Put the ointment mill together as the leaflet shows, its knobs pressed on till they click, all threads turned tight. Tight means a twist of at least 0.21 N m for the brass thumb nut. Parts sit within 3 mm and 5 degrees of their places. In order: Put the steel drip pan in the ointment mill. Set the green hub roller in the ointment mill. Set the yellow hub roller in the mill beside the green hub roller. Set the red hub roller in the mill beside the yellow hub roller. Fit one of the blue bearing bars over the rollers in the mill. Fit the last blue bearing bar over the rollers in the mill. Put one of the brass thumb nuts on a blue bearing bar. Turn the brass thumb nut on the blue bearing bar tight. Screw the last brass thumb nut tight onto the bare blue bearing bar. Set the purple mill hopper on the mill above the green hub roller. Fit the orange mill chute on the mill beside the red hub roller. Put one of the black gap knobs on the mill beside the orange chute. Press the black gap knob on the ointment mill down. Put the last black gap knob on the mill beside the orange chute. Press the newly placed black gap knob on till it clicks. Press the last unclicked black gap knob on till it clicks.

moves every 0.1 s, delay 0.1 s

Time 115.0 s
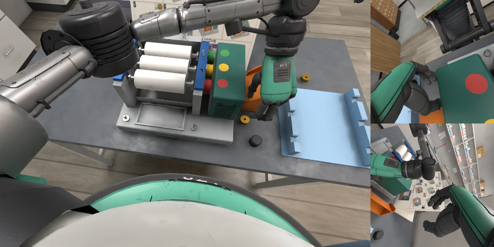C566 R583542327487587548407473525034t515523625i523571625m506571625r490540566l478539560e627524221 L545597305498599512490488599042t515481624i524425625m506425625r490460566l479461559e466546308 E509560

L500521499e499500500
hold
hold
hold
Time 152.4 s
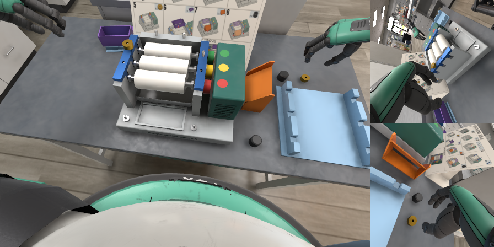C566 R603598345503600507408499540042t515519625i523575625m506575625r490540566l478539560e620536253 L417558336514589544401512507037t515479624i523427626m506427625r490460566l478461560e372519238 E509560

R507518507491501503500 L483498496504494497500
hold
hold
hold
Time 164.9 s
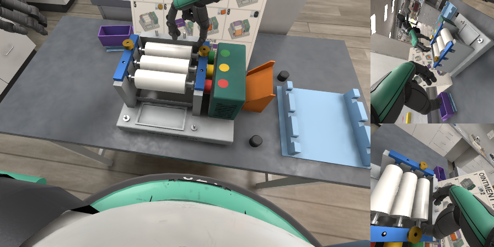C566 R504572342500600500412500548054t515516624i524584625m507584625r490540566l479539560e596524283 L413557336514587548401515502037t515479624i523427626m506427625r490460566l478461560e372518234 E509560

R505500478t500491500
R493500478t503492500
R484500483t506495500e495494503
R478500494t508500500
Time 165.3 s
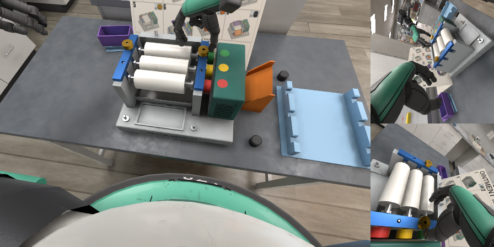C566 R504572335500600500412500548066t509504624i524584625m507584625r490540566l479539560e597523281 L412557336514587548401515502037t515479624i523427626m506427625r490460566l478461560e372518234 E509560

R477499505t507504501
R484499515t504507500
R494499521t499508500
R507500520t496509500
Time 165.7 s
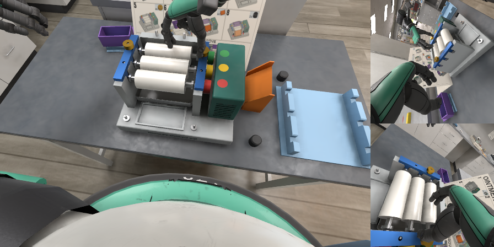C566 R498572338501600500412501548065t523504624i524584625m507584625r490540566l479539560e592524286 L413558336514587548401515502037t515479624i523427626m506427625r490460566l478461560e372518234 E509560

R516500515t492506500
R521500504t493502500
R521500493t495498500
R513499484t497496500
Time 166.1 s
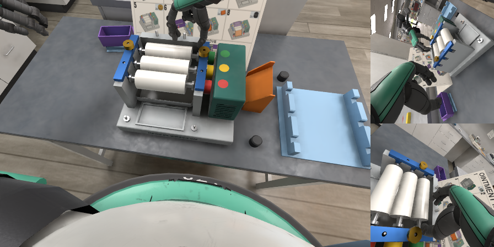C566 R504572342500600500412500548054t514515624i524584625m507584625r490540566l479539560e596525283 L413558336514587548401515502037t515479624i523427626m506427625r490460566l478461560e372518234 E509560

R504500479t500494501e511496492
R492500479t503493501
R483500483t507495501
R477500493t510500501
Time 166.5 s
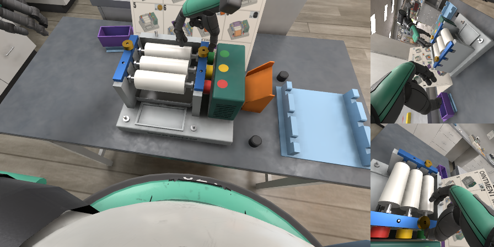C566 R505573335501600500412500548065t507505624i524584625m507584625r490540566l479539560e598524281 L412558336514587548401515502037t515479624i523427626m506427625r490460566l478461560e372518234 E509560

R477499505t510506501
R484499516t506510501
R494500521t501511500
R507500520t497509500
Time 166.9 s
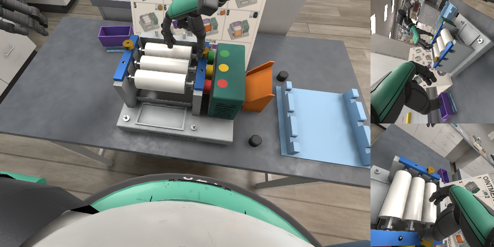C566 R498572338501600500412501548064t523505625i524584625m507584625r490540566l479539560e592524286 L413558336514587548401515502037t515479624i523427626m506427625r490460566l478461560e372518234 E509560

R516500515t493506500
R520499504t495500500
R520500494t495496500e517498489
R514500484t496491500
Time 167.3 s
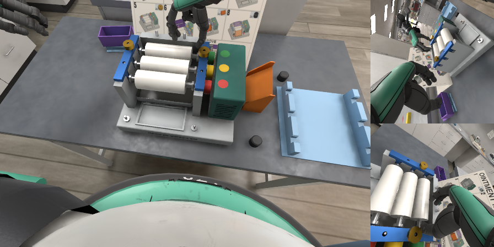C566 R503572342500600500412500548051t516518624i524584625m507584625r490540566l479539560e596525283 L413558336514587548401515502037t515479624i523427626m506427625r490460566l478461560e372518234 E509560

R505500478t499489500
R493500478t502489500
R483500483t507493500
R477500494t508499500
